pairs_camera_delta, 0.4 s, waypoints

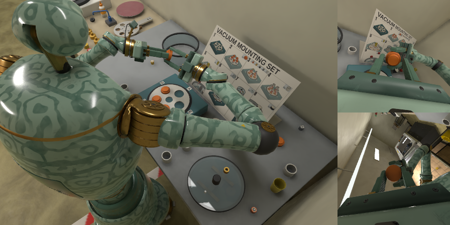R 5 -223 888, -82 -52 24, -43 83 35, 40. L -15 -229 883, 98 13 18, 11 44 -89, 50. Base. Camera 842, -6 -58 -81

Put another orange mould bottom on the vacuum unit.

R: position x=+0 y=+0 z=+0 rotation rx=+0.0 ry=+0.1 rz=+0.0 grip=-11 | L: position x=+2 y=-1 z=+0 rotation rx=+0.0 ry=-0.1 rz=+0.1 grip=-1 | base forward=+0 left=+0 turn_left=+0.0
